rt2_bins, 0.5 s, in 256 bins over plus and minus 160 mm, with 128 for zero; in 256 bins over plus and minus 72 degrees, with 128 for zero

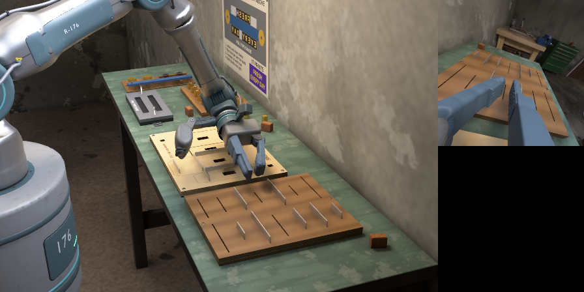R 502 250 48, 37 -87 -34, -91 -41 5, 13. Base. Camera 586 -912 651, -12 90 -42, 99 11 -3

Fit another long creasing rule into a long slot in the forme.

0 168 108 123 128 128 128 218 128 128 128
